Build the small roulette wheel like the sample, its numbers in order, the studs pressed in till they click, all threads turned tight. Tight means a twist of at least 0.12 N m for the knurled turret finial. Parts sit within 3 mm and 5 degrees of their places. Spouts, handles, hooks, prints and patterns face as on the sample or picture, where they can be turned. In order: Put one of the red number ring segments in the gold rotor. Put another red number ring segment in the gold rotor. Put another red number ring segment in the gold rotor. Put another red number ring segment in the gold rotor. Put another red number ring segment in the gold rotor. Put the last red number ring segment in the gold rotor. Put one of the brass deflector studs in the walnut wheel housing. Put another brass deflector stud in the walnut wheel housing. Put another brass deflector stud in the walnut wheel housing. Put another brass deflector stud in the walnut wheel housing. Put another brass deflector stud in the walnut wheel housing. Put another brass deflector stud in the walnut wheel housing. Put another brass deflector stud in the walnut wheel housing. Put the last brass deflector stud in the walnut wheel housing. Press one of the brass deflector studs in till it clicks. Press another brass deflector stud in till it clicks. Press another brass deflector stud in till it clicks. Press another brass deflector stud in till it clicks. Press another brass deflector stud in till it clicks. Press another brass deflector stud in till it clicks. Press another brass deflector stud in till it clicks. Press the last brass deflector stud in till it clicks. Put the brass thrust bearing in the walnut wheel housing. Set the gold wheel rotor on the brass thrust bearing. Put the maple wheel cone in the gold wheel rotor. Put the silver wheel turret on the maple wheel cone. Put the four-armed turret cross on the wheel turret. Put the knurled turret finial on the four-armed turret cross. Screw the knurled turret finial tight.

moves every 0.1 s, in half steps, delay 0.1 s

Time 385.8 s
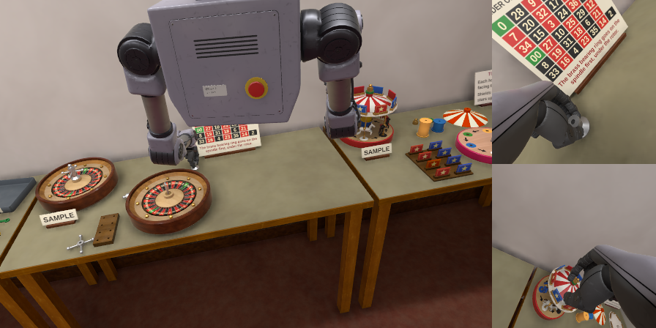C534 R583609561515598514513484598010t515529624i522564626m505544574r489540566l473538559e561625479 L416712570500600502481502402012t515468624i522441625m505442624r489460560l473462555e422632472

L499444498500504500500
L498422490500512500500r500499498l500499498
L493418481499522498500t502483495i499511497m500507497l500499498
L488432468499530498500t502481494i499512496m500508497
L489450459500536500500t502480493i499513495m500509496r500499499l500499499
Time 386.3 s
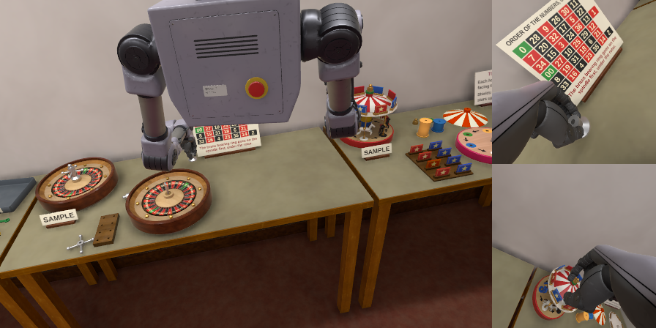C534 R583609561515598514513484598010t515529624i522564626m505544574r489540566l473538559e561625479 L415695567501600502470502404012t515468624i522441626m505442625r488458557l472461552e414632464

L489462453500540500500
L486470452499538498500m500508496
L484472451499538498500
L485474448500540500500
L487478449500538500500
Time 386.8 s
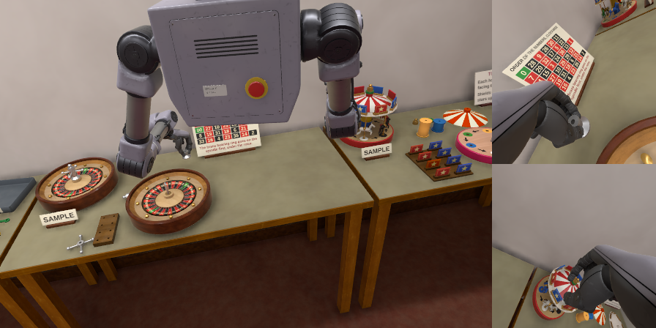C534 R583609561515598514513484598010t515529624i522564626m505544574r489540566l473538559e561625479 L412686554501600502440502420011t515468624i521441625m505442625r488457556l472460551e397627455

L485480448497538499500
L484482446497538499500
L484482446499538498500
L486484445499538498500
L485484448499538498500
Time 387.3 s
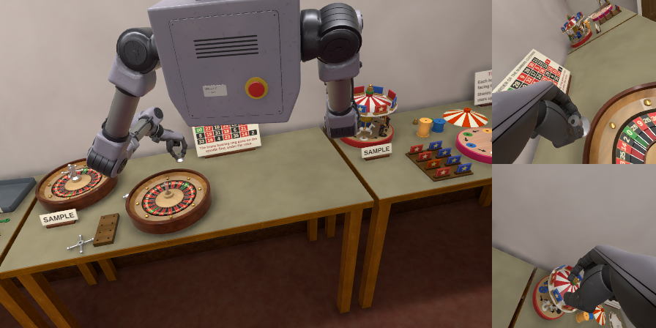C534 R583609561515598514513484598010t515529624i522564626m505544574r489540566l473538559e561625479 L409681540501600501416502446011t515468624i521441625m505442625r488457556l472460551e381617449

L485484448500538500500
L485486448500538500500
L485488448497538499500
L486488450497538499500
L485486448500538500500
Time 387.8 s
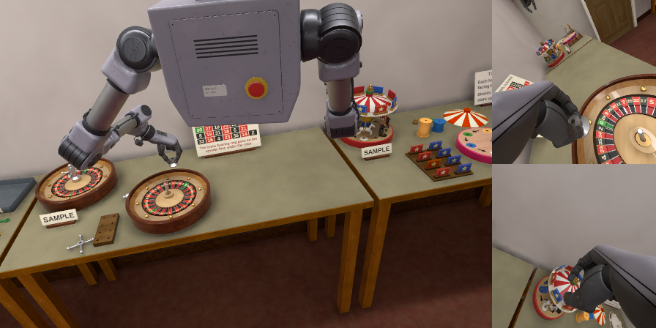C534 R583609561515598514513484598010t515529624i522564626m505544574r489540566l473538559e561625479 L405677526502600500402502478011t515468624i521441625m505442625r488457556l472460551e369606446

L486488450500536500500
L486490450498538501500
L489492453497538499500
L489492453499536498500
L488494457500534500500
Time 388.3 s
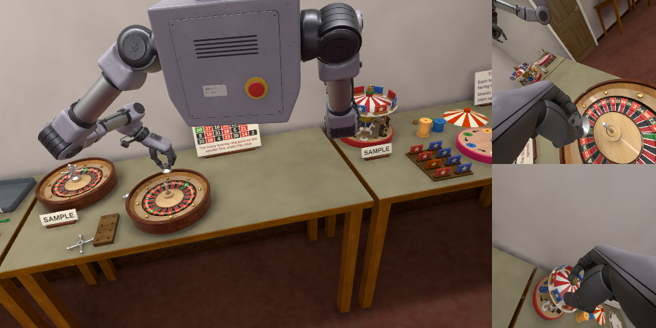C534 R583609561515598514513484598010t515529624i522564626m505544574r489540566l473538559e561625479 L402674513502600500401502513011t515468624i521441625m505442625r488457556l472460551e362597445

L489498466500532500500
L493504477498526501500
L497512486498516501500
L498518494500508500500
L499518498
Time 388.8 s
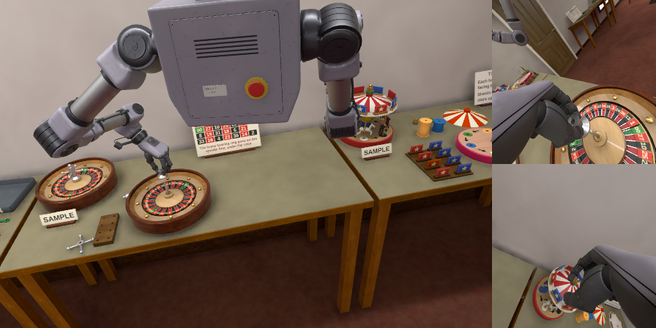C534 R583609561515598514513484598010t515529624i522564626m505544574r489540566l473538559e560625479 L400676506502600500406502535011t515468624i521441625m505442625r488457556l472460551e364599444

L500512500
hold
hold
hold
hold
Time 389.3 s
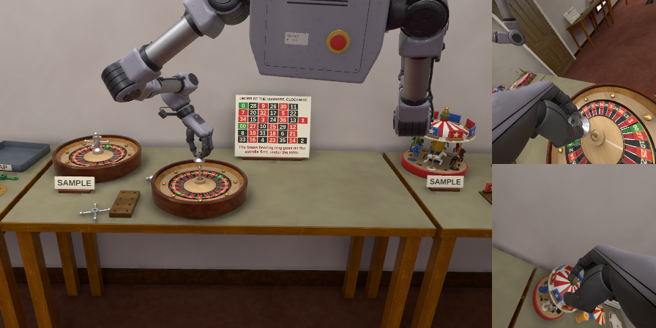C525 R651580615517598512526484595010t515529624i522564626m505544574r489540566l473538559e617595536 L462648585502600499412502548011t515468624i521441625m505442625r488457556l472460551e419572528

hold
L498504501502500495500
L496510500502500492500
L493514499502500492500
L497514499
L500510500
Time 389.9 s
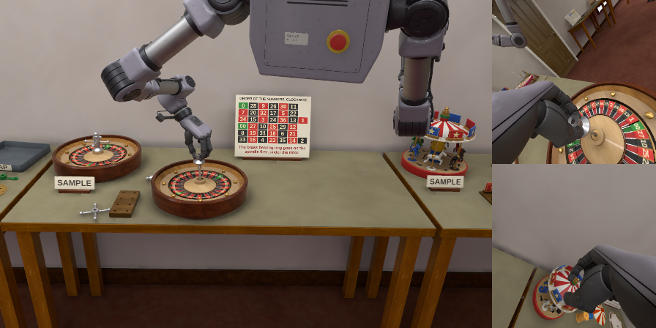C525 R651580615517598512526484595010t515529624i522564626m505544574r489540566l473538559e617595536 L461651585507600501412506548011t515468624i521441625m505442625r488457556l472460551e419572528

L503508501
L503506501
L503506501
L502508499
L500510500
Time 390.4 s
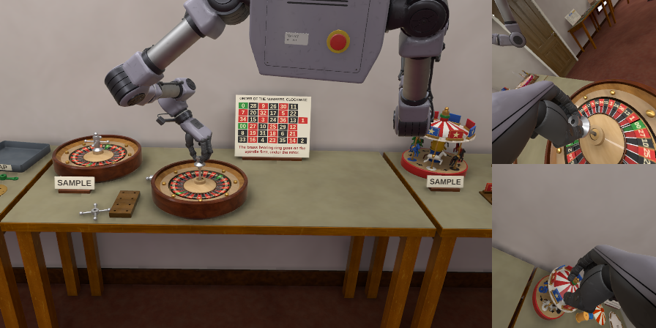C525 R651580615517598512526484595010t515529624i522564626m505544574r489540566l473538559e617595536 L462653585507600501412506548011t515468624i521441625m505442625r488457556l472460551e422575528

hold
hold
L500498500502500499500
hold
hold
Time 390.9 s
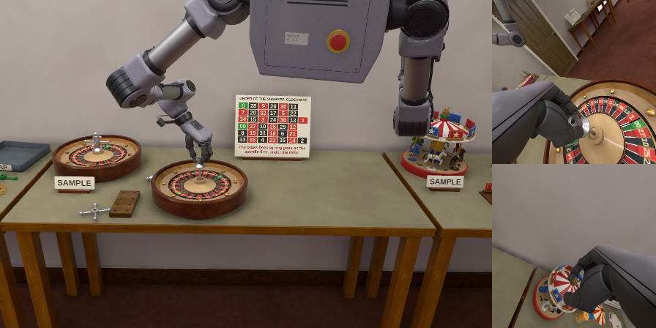C525 R651580615517598512526484595010t515529624i522564626m505544574r489540566l473538559e617595536 L462654585507600502412506548011t515468624i521441625m505442625r488457556l472460551e422575527

hold
L498520501
L498538501
L502542499
L502540499i499511496
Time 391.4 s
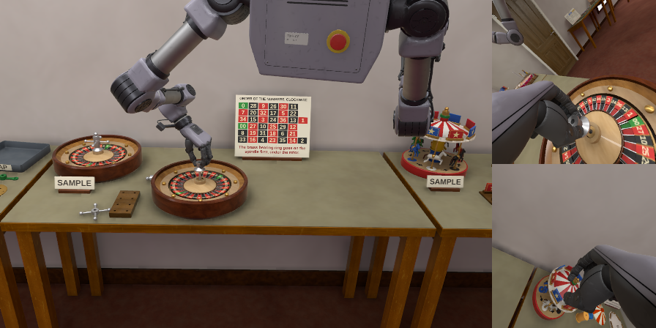C525 R651580615517598512526484595010t515529624i522564626m505544574r489540566l473538559e617595536 L462660585507600501412506548011t515467624i521441625m505442624r488457556l472460551e427581527

L500530500
L500524500
L500518500
L501512502
hold
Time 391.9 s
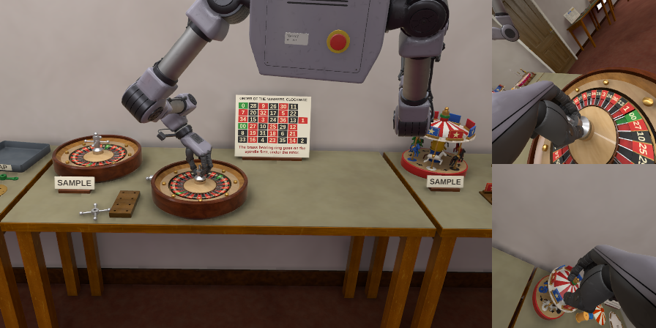C525 R651580615517598512526484595010t515529624i522564626m505544574r489540566l473538559e617595536 L462666585507600502412506548011t515467624i521441625m505442624r488457556l472460551e432586527

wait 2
L500500500t501490497i500506498m500504498
Lt501500500i500501500m500501500
Lt500501500i500499500m500499500
hold
Lt499500500i500499500m500499500
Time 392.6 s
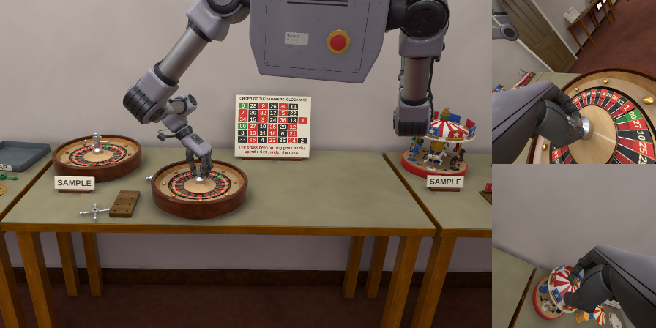C525 R651580615517598512526484595010t515529624i522564626m505544574r489540566l473538559e617595536 L462667585507600502412506548014t516470624i522440626m505441625r488457556l472460551e432586527

Lm500499500
Lt500504500i500495500m500494500
Lt500509500i501489500m500488500r500502505l500501504
Lt500510500i501488499m500487500r500501505
Lt500505500i501493500m500493501r500501505l500501505
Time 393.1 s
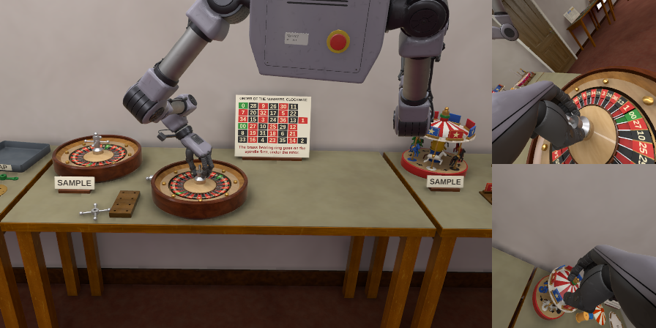C525 R651580615517598512526484595010t515529624i522564626m505544574r489540566l473538559e617595536 L462667585507600502412506548028t515475624i522432626m505432625r488459558l472461553e432586527

Li500498500m500498500r500501505l500501504
Lr500501505l500501504
hold
hold
Lr500500501
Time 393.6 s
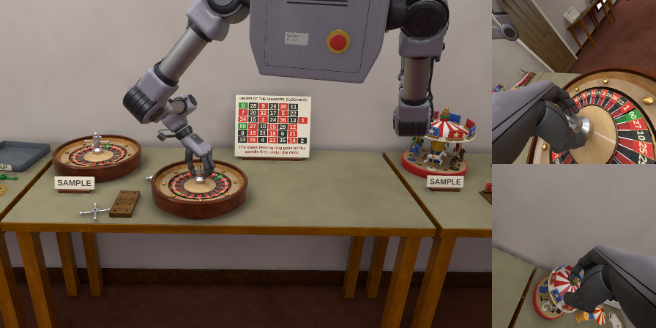C525 R651580615517598512526484595010t515529624i522564626m505544574r489540566l473538559e617595536 L462667585507600502412506548036t515479624i523427625m505428625r489460566l473462559e432586527

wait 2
L498478501
L498454501
L498442501
L500444500
L502454499
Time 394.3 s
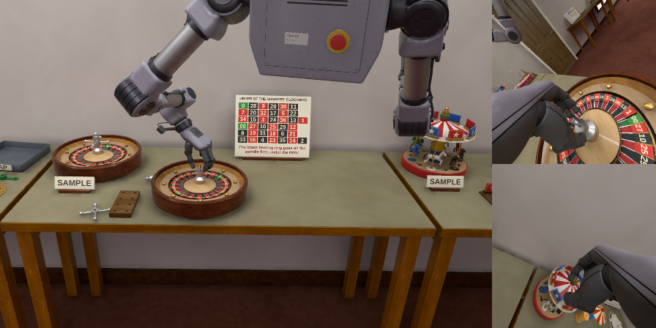C525 R651580615517598512526484595010t515529624i522564626m505544574r489540566l473538559e617595536 L462657585507600502412505548036t515479624i523428625m505428625r489460566l473462559e423577527

L500468500
L500484500
hold
hold
hold
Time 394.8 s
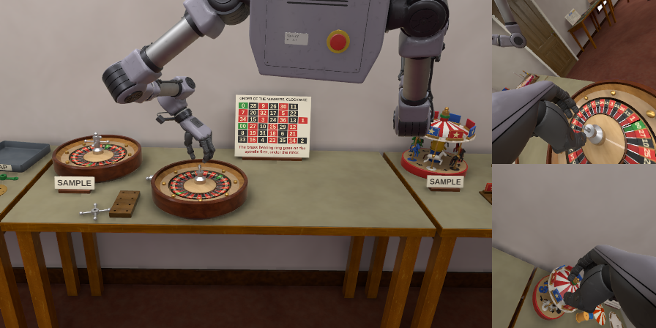C525 R651580615517598512526484595010t515529624i522564626m505544574r489540566l473538559e617595536 L462652585507600502412506548036t515479624i523428625m505428625r489460566l473462559e420573528

Lt500501500i500498500m500501500
Lt500508501i501491502m500508496
Lt500520502i502479502m500521480
Lt500528500i503475500m500527461
Lt500525497i502478497m500518457
Lm500507472
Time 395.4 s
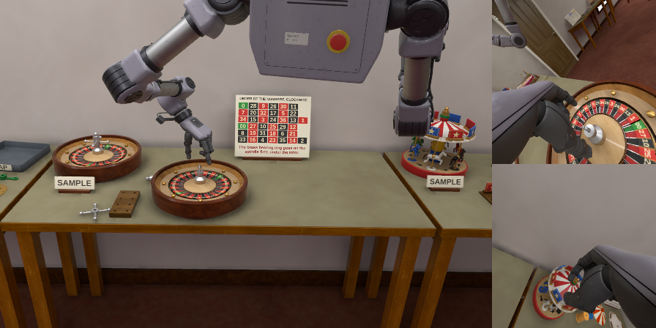C525 R651580615517598512526484595010t515529624i522564626m505544574r489540566l473538559e617595536 L462652585507600502412506548062t515505625i525400626m505456587r489460566l473462559e420573528

Lm500502491
Lm500500496
hold
hold
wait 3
L489486501t500492502i500503501
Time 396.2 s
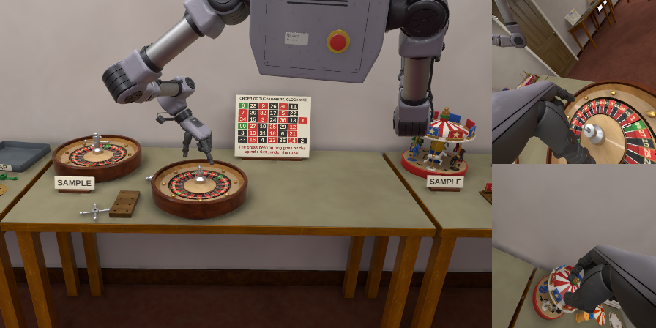C525 R651580615517598512526484595010t515529624i522564626m505544574r489540566l473538559e617595536 L462652585507600502412506548071t515512623i526395625m505456574r489460566l473462559e420573528

L474472503499500503500t500489501i499506501
L443474508500502504500t500487501i499509501
L418486512500502504500t500488500i499510500
L404500516501502506500t500489500i499510500
L399512516501502506500t500489500i499510500
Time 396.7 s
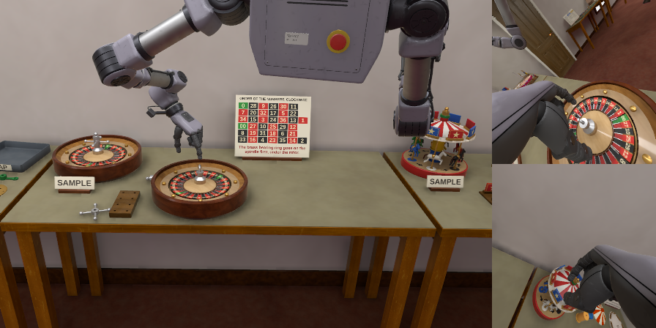C525 R651580615517598512526484595010t515529624i522564626m505544574r489540566l473538559e617595536 L448647587504600502413503549049t515496624i525407626m505456574r489460566l473462559e411558534

L412526514501502506500t500489500i499510500
L431538510t500489500i499510500
L463542504499502503500t500491500i499510500
L487538500t500498500i499510500
L498528501t500498499i500505499r500500499
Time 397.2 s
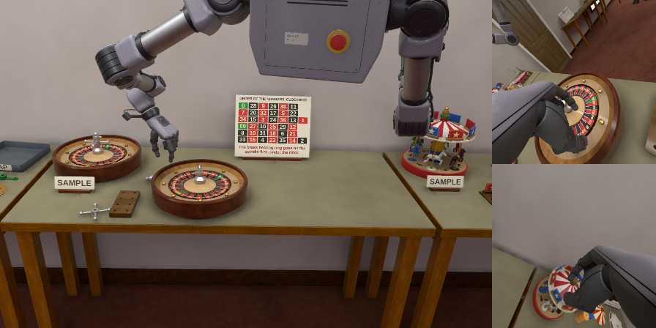C525 R651580615517598512526484595010t515529624i522564626m505544574r489540566l473538559e617595536 L430655590501600502413500550026t515481624i523423626m505456574r489460566l473462559e416567536

L500518500t500503500r500501500
L500508500501500502500t500499500i500502500r500500501
Lt500498500i500503500r500500501
Lt500489498i499511498m500500498r500499498l500500499
Lt500498500i500501500m500501500r500500499l500500501
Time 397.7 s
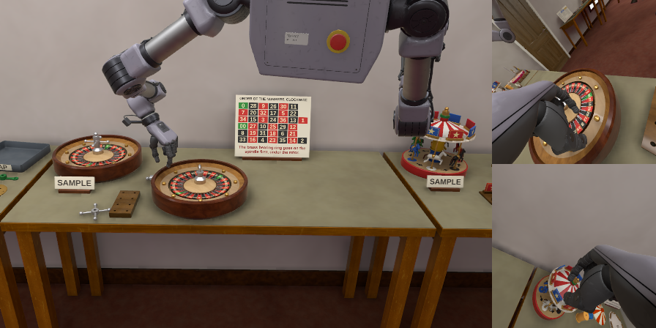C525 R651580615517598512526484595010t515529624i522564626m505544574r489540566l473538559e617595536 L430658590500600502413499550022t515480624i523429625m505456574r489460567l473462559e418569535

Li500497501m500500501 B500500501
Lm500500501r500500501 B499508510
B497522527
B494536546
B491545557
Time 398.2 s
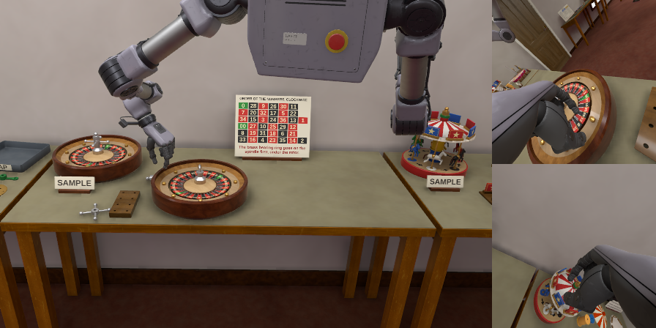C525 R640579621516598512521484596010t515529624i522564626m505544574r489540566l473538559e607595542 L421658585500600502411499546021t515478624i523428626m505456574r489460566l473462560e408569527

B490550562
B491547559
B494538548
B496523530
hold
